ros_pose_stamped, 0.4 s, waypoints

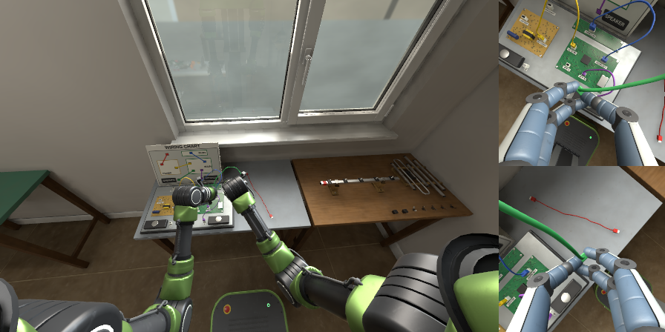R 561 0 965, 27 -32 -91, -69 -72 5, 0, tips 0 -7 144, 12 11 148, -12 -3 142. L 539 170 966, 35 23 -91, 43 -90 -6, 0, tips 0 6 142, 12 -12 147, -12 4 142. Base. Camera 112 -5 1668, 67 -5 -74, -7 -100 0
right_pose: {position: {x: 0.5606, y: -0.0005, z: 0.9647}, orientation: {x: 0.908, y: -0.360, z: 0.191, w: 0.101}}
right_gripper: {position: 0.0000}
right_thumb: {thumb_x: 0.0000, thumb_y: -0.0068, thumb_z: 0.1441}
right_index: {index_x: 0.0115, index_y: 0.0109, index_z: 0.1476}
right_middle: {middle_x: -0.0115, middle_y: -0.0030, middle_z: 0.1418}
left_pose: {position: {x: 0.5388, y: 0.1705, z: 0.9658}, orientation: {x: -0.955, y: -0.207, z: -0.199, w: 0.076}}
left_gripper: {position: 0.0000}
left_thumb: {thumb_x: 0.0000, thumb_y: 0.0060, thumb_z: 0.1420}
left_index: {index_x: 0.0115, index_y: -0.0118, index_z: 0.1472}
left_middle: {middle_x: -0.0115, middle_y: 0.0036, middle_z: 0.1417}
base: {forward: 0.0000, left: 0.0000, turn_left: 0.000}

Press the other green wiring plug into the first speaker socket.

right_pose: {position: {x: 0.5605, y: -0.0036, z: 0.9647}, orientation: {x: 0.911, y: -0.354, z: 0.188, w: 0.098}}
right_gripper: {position: 0.0002}
right_thumb: {thumb_x: 0.0000, thumb_y: 0.0151, thumb_z: 0.1323}
right_index: {index_x: 0.0115, index_y: -0.0244, index_z: 0.1250}
right_middle: {middle_x: -0.0115, middle_y: -0.0152, middle_z: 0.1341}
left_pose: {position: {x: 0.5389, y: 0.1677, z: 0.9657}, orientation: {x: -0.955, y: -0.207, z: -0.199, w: 0.076}}
left_thumb: {thumb_x: 0.0000, thumb_y: -0.0171, thumb_z: 0.1279}
left_index: {index_x: 0.0115, index_y: 0.0158, index_z: 0.1330}
left_middle: {middle_x: -0.0115, middle_y: 0.0150, middle_z: 0.1347}
base: {forward: 0.0000, left: 0.0207, turn_left: -0.001}
